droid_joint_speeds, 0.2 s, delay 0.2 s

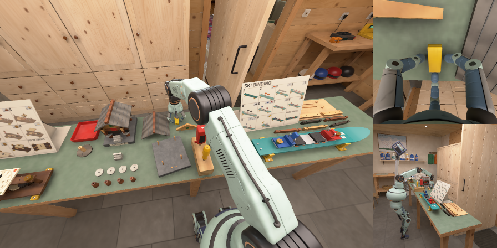R joints -16 57 57 -3 60 -44, 621 180 15, 0 -1 -100, 49 87 -1, 46, tips 0 -31 147, 27 15 147, -27 16 147. Torso joints 283. Base. Head -9 52. Camera 46 199 678, 61 -9 -78, -15 -99 0

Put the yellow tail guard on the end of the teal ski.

[0.00, 0.00, 0.00, 0.00, 0.00, 0.00, 0.76, 0.000, 0.013, 0.000, -0.009, -0.002, 0.000, 0.010, -0.003, 0.000, 0.000, 0.000, 0.000, 0.00, 0.00, 0.00]
